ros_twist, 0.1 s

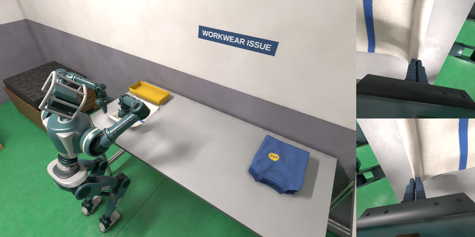R 366 -102 890, -12 -1 -99, 99 -1 -12, 4. L 364 145 888, -10 -1 -99, -99 0 10, 4. Base. Camera -340 -1067 1923, 62 43 -66, 58 -82 0

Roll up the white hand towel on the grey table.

right_twist: {linear: {x: 0.013, y: 0.003, z: -0.007}, angular: {x: 0.00, y: 0.22, z: 0.00}}
right_gripper: {position: 0.006}
left_twist: {linear: {x: 0.008, y: -0.001, z: -0.006}, angular: {x: 0.04, y: 0.20, z: 0.00}}
left_gripper: {position: 0.000}
cmd_vel: {linear: {x: 0.000, y: 0.000}, angular: {z: 0.00}}
